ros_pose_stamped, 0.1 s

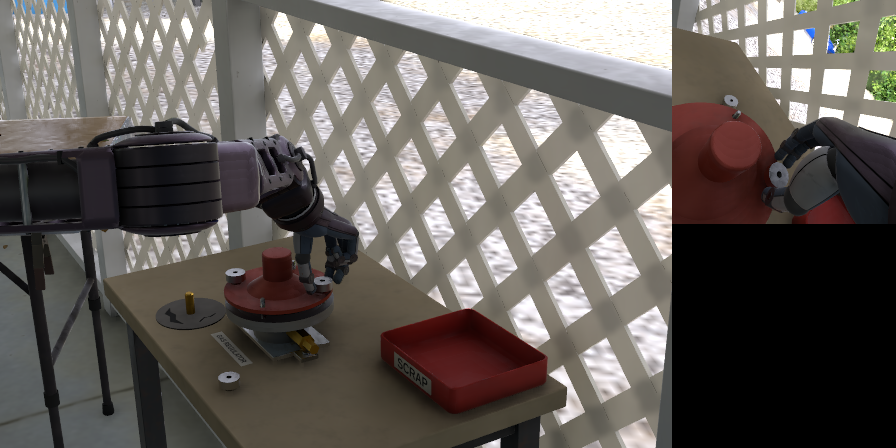R 535 -308 86, 0 0 -100, 100 5 0, 30, tips 13 18 105, 20 61 105, 5 61 105, -8 34 56, -18 33 50. Base. Camera -300 -1114 613, 68 64 -36, 67 -74 -3
pose: {position: {x: 0.5354, y: -0.3084, z: 0.0858}, orientation: {x: 0.689, y: 0.725, z: 0.000, w: 0.003}}
gripper: {position: 0.0299}
thumb: {thumb_x: 0.0129, thumb_y: 0.0181, thumb_z: 0.1046}
index: {index_x: 0.0199, index_y: 0.0606, index_z: 0.1051}
middle: {middle_x: 0.0055, middle_y: 0.0605, middle_z: 0.1055}
ring: {ring_x: -0.0082, ring_y: 0.0335, ring_z: 0.0557}
little: {little_x: -0.0180, little_y: 0.0325, little_z: 0.0498}
base: {forward: 0.0000, left: 0.0000, turn_left: 0.000}

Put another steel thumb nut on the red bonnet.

pose: {position: {x: 0.5367, y: -0.3068, z: 0.1041}, orientation: {x: 0.692, y: 0.722, z: 0.000, w: 0.002}}
gripper: {position: 0.0352}
thumb: {thumb_x: 0.0129, thumb_y: 0.0151, thumb_z: 0.1046}
index: {index_x: 0.0199, index_y: 0.0626, index_z: 0.1050}
middle: {middle_x: 0.0055, middle_y: 0.0635, middle_z: 0.1054}
ring: {ring_x: -0.0082, ring_y: 0.0338, ring_z: 0.0553}
little: {little_x: -0.0175, little_y: 0.0329, little_z: 0.0493}
base: {forward: -0.0001, left: -0.0001, turn_left: 0.000}
